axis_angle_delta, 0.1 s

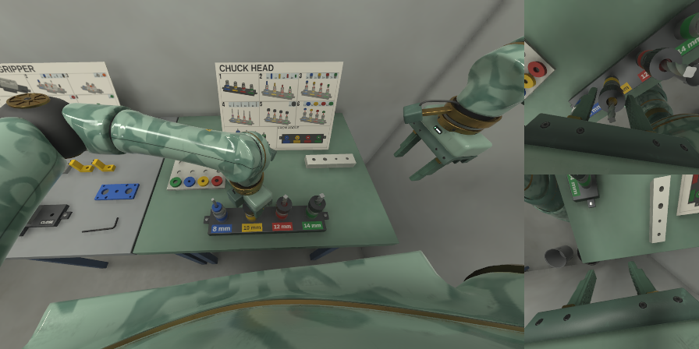R 321 -378 215, 0 0 -100, 100 -1 0, 58. L 311 -1 105, 0 0 -100, -83 -56 0, 51. Base. Camera 122 -9 542, 54 -7 -84, -12 -99 0

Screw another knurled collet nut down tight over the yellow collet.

right position: 0.0 0.0 0.0; rotation: -0.02 0.85 0.53 0.1
left position: 0.0 0.1 0.1; gripper: 3.1
base: 0.0 0.0 0.0
